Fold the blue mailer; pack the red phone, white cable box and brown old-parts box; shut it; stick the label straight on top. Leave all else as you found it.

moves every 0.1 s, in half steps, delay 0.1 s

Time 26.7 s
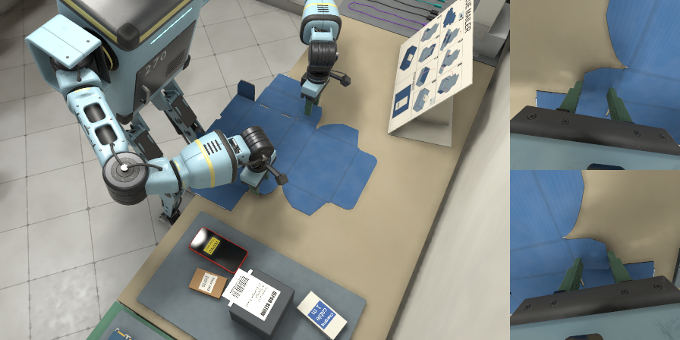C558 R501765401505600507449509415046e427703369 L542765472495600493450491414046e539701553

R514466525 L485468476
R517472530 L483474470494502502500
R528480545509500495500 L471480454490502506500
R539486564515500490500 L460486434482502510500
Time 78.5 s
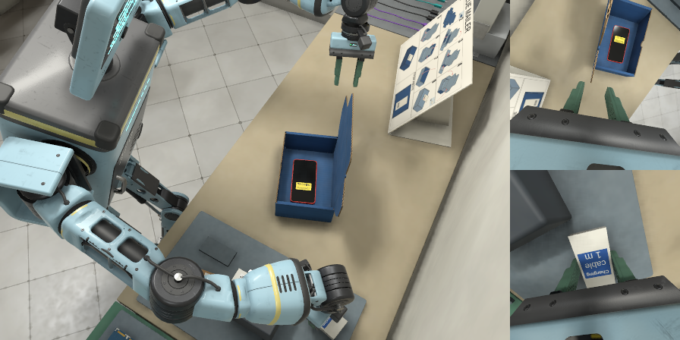C558 R536769311500600500568500573054e461697305 L559714448495593463401500514039e494673506

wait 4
R500450500
R502402499
R502378499e495436488
R494390505500502503500
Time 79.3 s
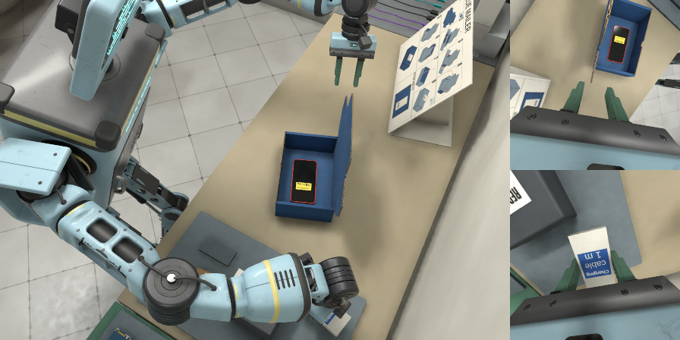C558 R537755311501600500568500573054e460692303 L559713448495593463401500514039e494673506

R478426529500514503500
R457470560501524502500
R439494589500530500500
R436494610500532500500e483484483
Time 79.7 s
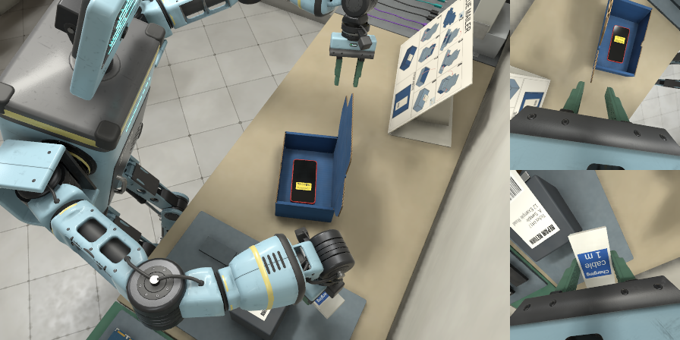C558 R530742319500600500577500564054e457683299 L559714448495593463401500514039e494673506

R451498618501532502500e506486508
R475502613501532502500e525492529
R496504616501532502500e537496547
R509504618501530502500e549500564
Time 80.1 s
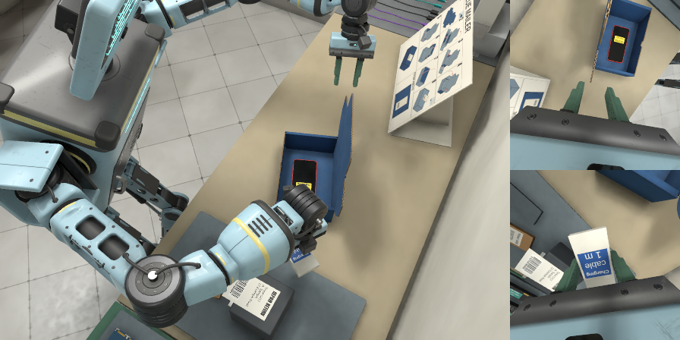C558 R521741344500600499590500544054e457681299 L558713448495593463401500513039e494673506

R513506620500530500500e551498575
R514506619500532500500
R519504618502532499500
R518510614500532500500
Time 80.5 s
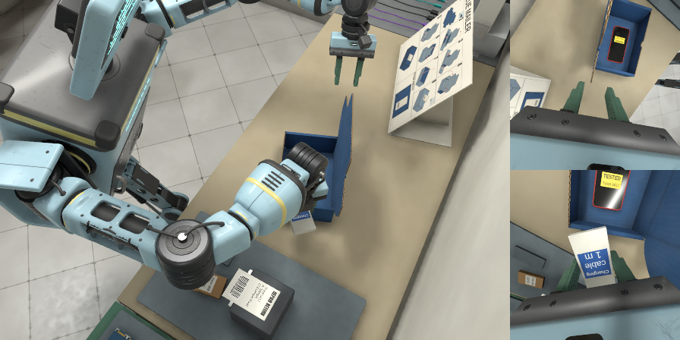C558 R524743370499600500598501521054e468680315 L559713448495593463401501514039e494673506

R521508611499530498500e535504596
R522510610499530498500e529506602
R526510611502532499500e524510611
R527510606502530499500
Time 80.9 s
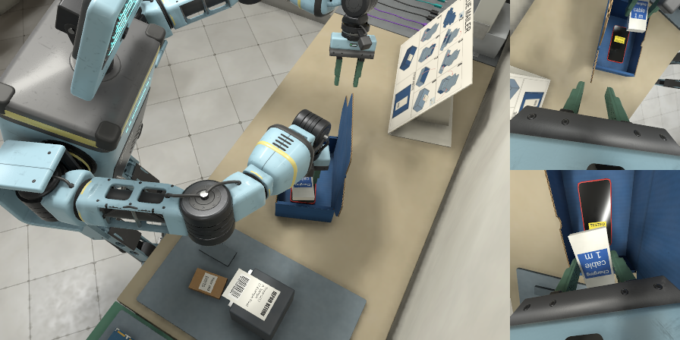C558 R529745395499600500600501497054e476682337 L559714448495593463401500513039e494673506

R517506564
R505502522500504500500
hold
R499500496502500499500
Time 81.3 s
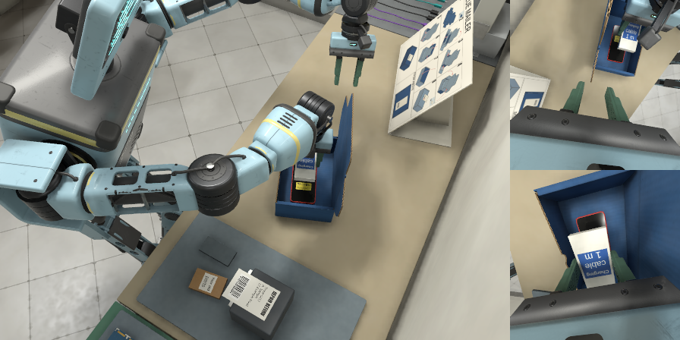C558 R532746407499600500599501487054e477685353 L559714448495593463401500513039e494673506

hold
hold
R500534500
R500568500
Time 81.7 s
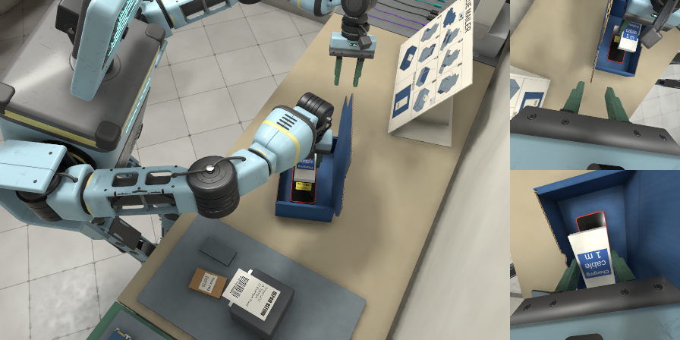C558 R532746406500600501599500487054e477684352 L558714448495593463401500514039e494673506

R500584500
R501576502e499536514
R498556501e500524513
R500530500
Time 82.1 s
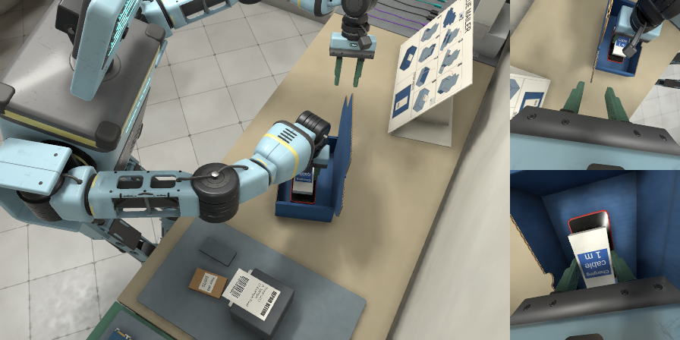C558 R532764406500600500599501487054e477693354 L559713448495593463401500513039e494673506

R500518500
R500510500500500500513
hold
hold
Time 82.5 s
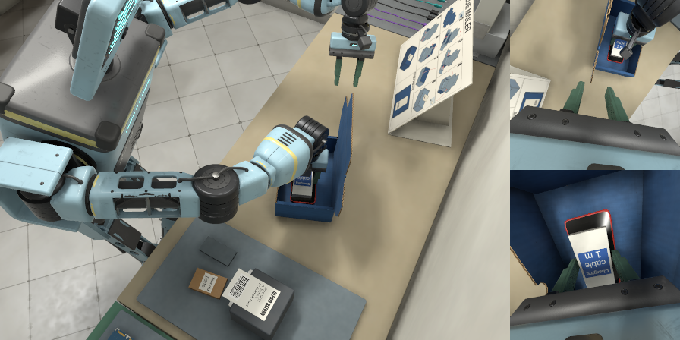C558 R532767406500600500599500487067e477696355 L559714448495593463401500513039e494673506

R500500500
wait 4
R499500498
hold
hold
hold
R500450500498500501503
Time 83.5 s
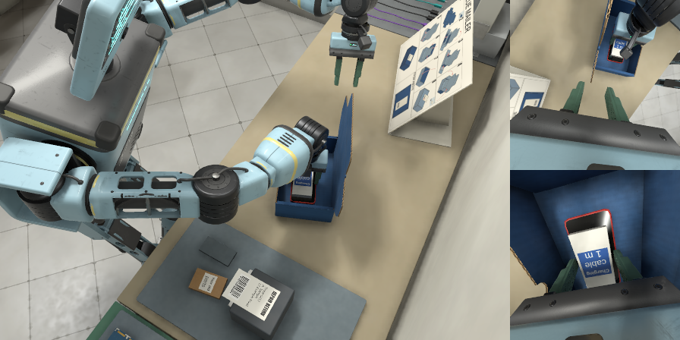C558 R532767406500600500599500487067e477696355 L559714448495593463401500514039e494673506

R499404496498500501519
R492396481499496498500
R483418462500488500500e496446443
R485446429500474500500e492460423
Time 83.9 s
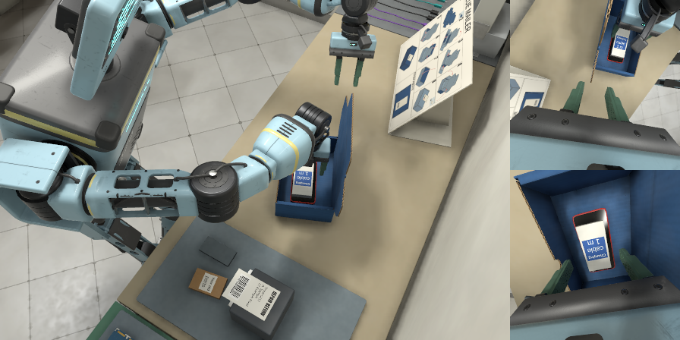C558 R531752405500600500599500488086e477688350 L558714448495593463401500514039e494673506

R487470401500462500500e485478405
R486484381501458502500e475488393
R480490375501458502500e466490392
R468496382498458501500e459494396
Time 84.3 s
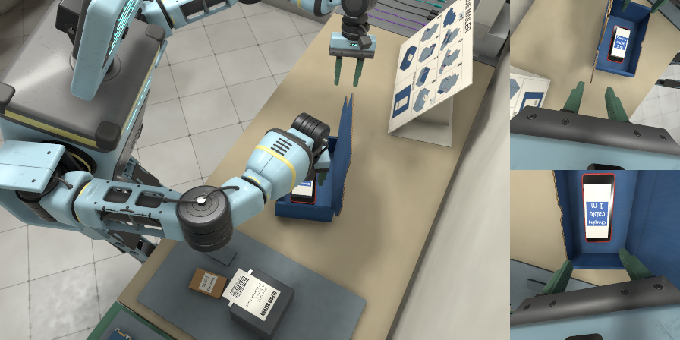C558 R528743385500600500599500513086e474681330 L559714448495593463401500514039e494673506

R456498396498458501500e454496403
R445500410501458502500e448498408
R436500418501458502500e442498413
R427500423500458500500e436496418
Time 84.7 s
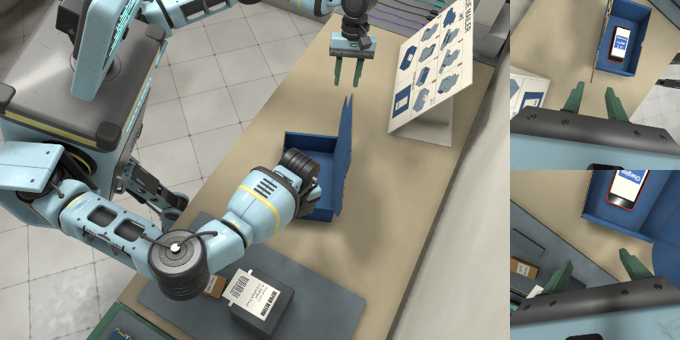C558 R519743362500600500590500544086e464680308 L559714448495593463401500513039e494673506

R419500427498458501500
R413498432498458501500
R404500437501458502500
R395500445501458502500
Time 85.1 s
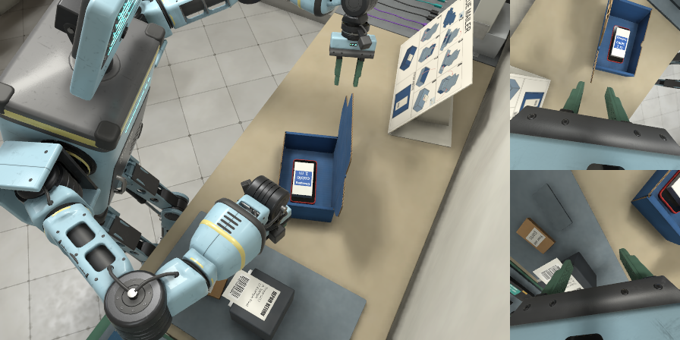C558 R501743345501600499571500570086e448680290 L559714448495593463401500514039e494673506

R386500450500458503500
R376500456498458501500e390502444
R378498464500460500500
R424500481501476502500
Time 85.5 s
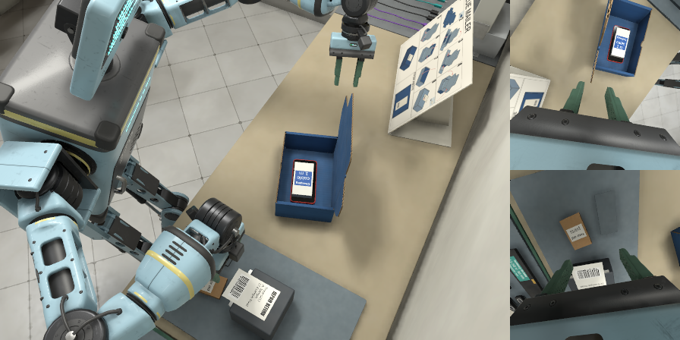C558 R477743334501600500545500589086e426682276 L559714448495593463401500514039e494673506

R474502494
R500500500
R503500500498500501500
hold
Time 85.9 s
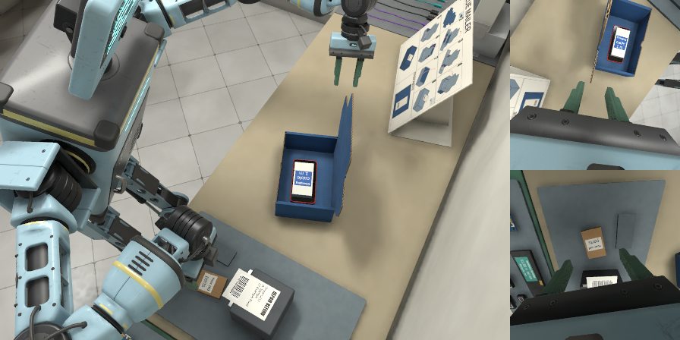C558 R467743331501600500535500594086e416683273 L559714448495593463401500513039e494673506

R500506500 L499504498500502500496
R500542497 L500528487
R503582495 L502554475500502500491
R502600496 L501564467
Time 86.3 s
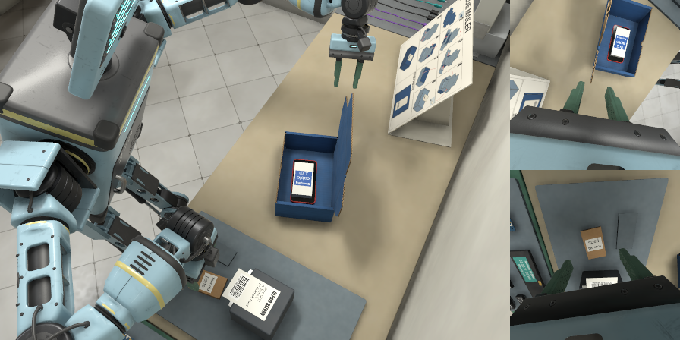C558 R467746331500600499535500594086e417684273 L558716447495593463401500514039e495674505

R499594498500500500488 L501558470
R497568500e510520502 L500536482500500500500
R500538500e506510500 L500512494
R500516500e503502500
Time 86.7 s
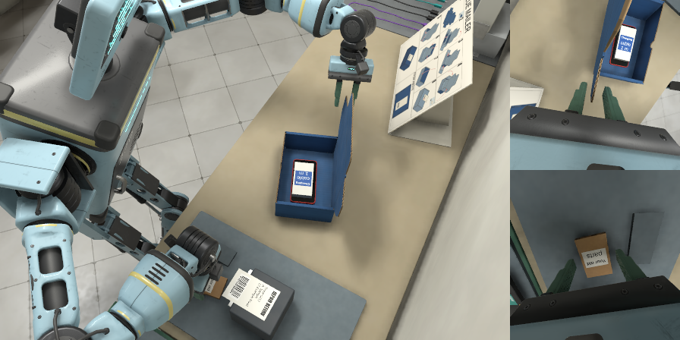C558 R467766330500600499535501594074e419691274 L559728441494593463401500515030e496680503

R500508500 Le500492500
R500504500
R500502500
hold
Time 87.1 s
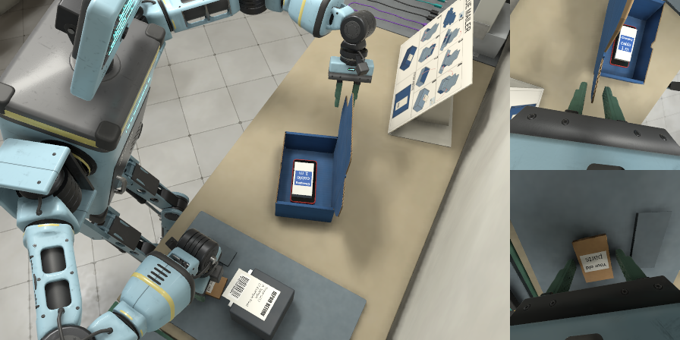C558 R467768330500600499535501594074e420692274 L559728441495593463401500515030e496679503

R500500500500502500460 L500500500500500500470
R500500500500500500460
R500500500500500500460
hold
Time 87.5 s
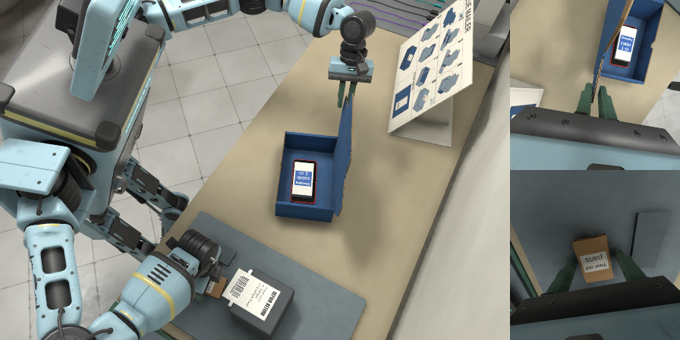C558 R467768331500600499535501594074e420692274 L559728441495593463401500515006e496679503

R500500500500500500460
R500500500500500500460
R500500500500500500490
R500500500500500500490
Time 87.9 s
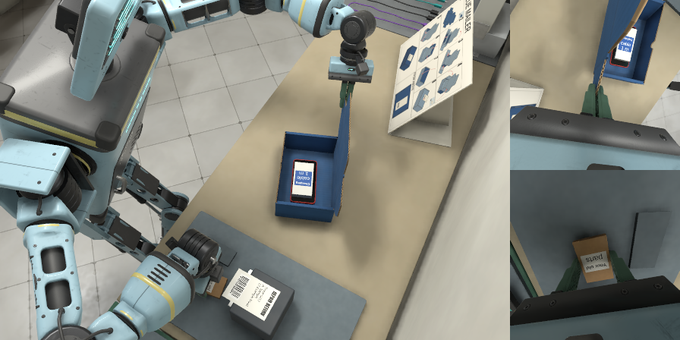C558 R467768331500600499535501594052e420692274 L559728441494593463401500515002e496679503

R500500500500500500490
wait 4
R500448500
R502398499
R500382500
R504394502501504502500e490460498
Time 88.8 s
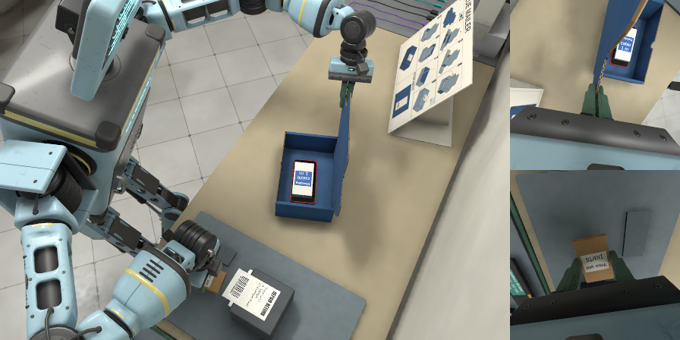C558 R467754330501600499536500593052e418688273 L559728441495593463401500515002e496679503

R521434509501520502500e515468505
R542476519500536500500 L500500500
R572500536498544501500
R600500549500544500500
